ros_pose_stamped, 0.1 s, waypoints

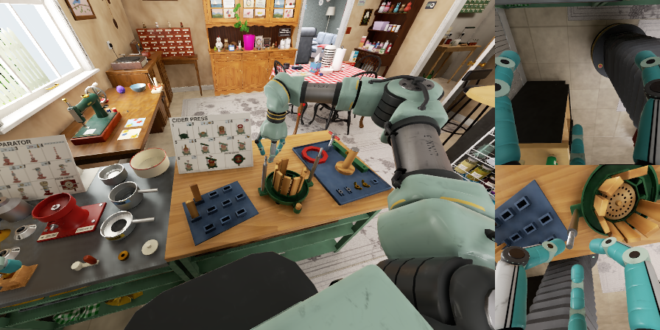R 525 -289 264, 2 3 -100, -79 -62 -4, 36, tips 0 -26 146, 22 13 147, -22 13 147. L 294 379 363, 0 0 -100, 35 -93 0, 142, tips 0 82 147, 71 -41 147, -71 -41 147. Base. Head -22 43. Camera 102 -30 669, 68 -27 -69, -37 -93 0
right_pose: {position: {x: 0.5254, y: -0.2892, z: 0.2635}, orientation: {x: -0.899, y: 0.437, z: 0.000, w: 0.020}}
right_gripper: {position: 0.0359}
right_thumb: {thumb_x: 0.0000, thumb_y: -0.0262, thumb_z: 0.1464}
right_index: {index_x: 0.0224, index_y: 0.0129, index_z: 0.1468}
right_middle: {middle_x: -0.0223, middle_y: 0.0129, middle_z: 0.1469}
left_pose: {position: {x: 0.2936, y: 0.3789, z: 0.3631}, orientation: {x: -0.984, y: -0.180, z: 0.001, w: 0.002}}
left_gripper: {position: 0.1421}
left_thumb: {thumb_x: 0.0000, thumb_y: 0.0820, thumb_z: 0.1466}
left_index: {index_x: 0.0711, index_y: -0.0410, index_z: 0.1465}
left_middle: {middle_x: -0.0711, middle_y: -0.0410, middle_z: 0.1465}
base: {forward: 0.0000, left: 0.0000, turn_left: 0.000}
head: {pan: -0.377, tilt: 0.753}

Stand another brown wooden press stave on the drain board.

right_pose: {position: {x: 0.5478, y: -0.1855, z: 0.2491}, orientation: {x: -0.855, y: 0.518, z: 0.002, w: 0.016}}
right_gripper: {position: 0.0366}
right_thumb: {thumb_x: 0.0000, thumb_y: -0.0260, thumb_z: 0.1464}
right_index: {index_x: 0.0221, index_y: 0.0133, index_z: 0.1469}
right_middle: {middle_x: -0.0221, middle_y: 0.0133, middle_z: 0.1469}
left_pose: {position: {x: 0.2932, y: 0.3781, z: 0.3635}, orientation: {x: -0.984, y: -0.180, z: 0.000, w: 0.001}}
base: {forward: 0.0000, left: -0.0001, turn_left: -0.001}
head: {pan: -0.368, tilt: 0.755}
